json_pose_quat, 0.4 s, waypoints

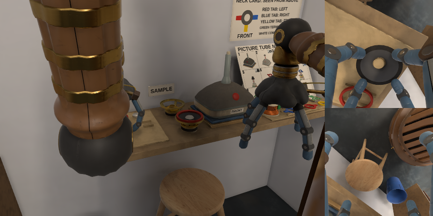R 313 -263 838, 0 0 -100, 0 100 0, 195, tips 0 -110 179, 109 0 179, 0 109 179, -109 0 179. L 607 132 816, 0 0 -100, -92 40 0, 78, tips 0 48 178, 50 1 179, 0 -50 179, -52 0 179. Camera -91 261 1180, 85 -36 -39, -40 -92 -2
{"right": {"position": [0.313, -0.263, 0.838], "rotation": [0.001, 0.000, -1.000, 0.000], "gripper": 0.195, "thumb": [0.000, -0.110, 0.179], "index": [0.109, 0.000, 0.179], "middle": [0.000, 0.109, 0.179], "ring": [-0.109, 0.000, 0.179]}, "left": {"position": [0.607, 0.132, 0.816], "rotation": [0.001, -0.547, 0.837, -0.002], "gripper": 0.078, "thumb": [0.000, 0.048, 0.178], "index": [0.050, 0.001, 0.179], "middle": [0.000, -0.050, 0.179], "ring": [-0.052, 0.000, 0.179]}}

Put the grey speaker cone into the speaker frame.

{"left": {"position": [0.608, 0.131, 0.843], "rotation": [0.000, -0.547, 0.837, -0.001], "gripper": 0.063, "thumb": [0.000, 0.043, 0.176], "index": [0.038, 0.000, 0.175], "middle": [0.000, -0.038, 0.175], "ring": [-0.038, 0.000, 0.175]}}
